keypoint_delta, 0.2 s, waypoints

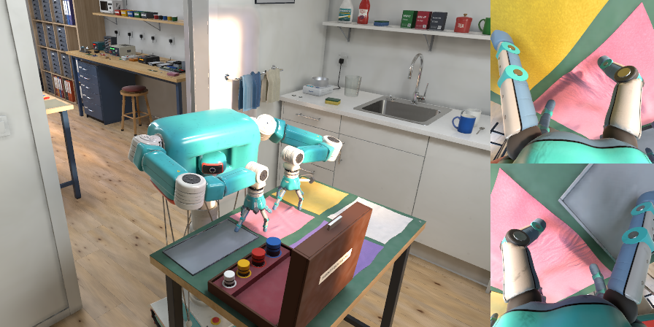R 53 824 1291, -1 100 0, -72 -1 69, 96, tips 0 -56 124, 95 0 109, 0 53 125, -95 0 109. L 202 821 1448, 0 100 0, 73 0 -69, 93, tips 0 55 124, 93 0 111, 0 -52 125, -96 0 109. Base. Camera 847, 1 41 91, 100 -2 0

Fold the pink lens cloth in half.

R500500500505500495495500505t500498499i501500499m500505498r499500500 L500500500506500495494500505t500502499i503500497m500494498r500500500 B500500500
